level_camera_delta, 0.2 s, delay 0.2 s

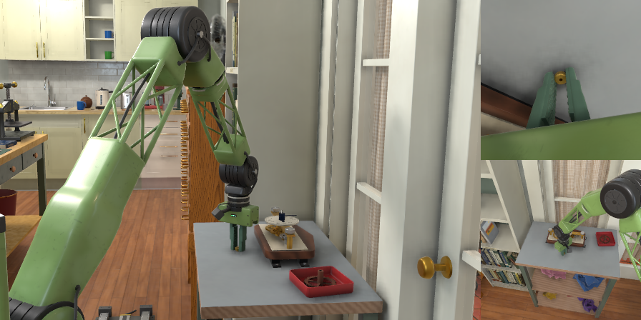R 0 526 1535, 0 100 0, -85 0 53, 16. Base. Camera 526, 0 16 99, 100 -1 0

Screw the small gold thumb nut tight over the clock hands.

R500491500500496500491 B500500500
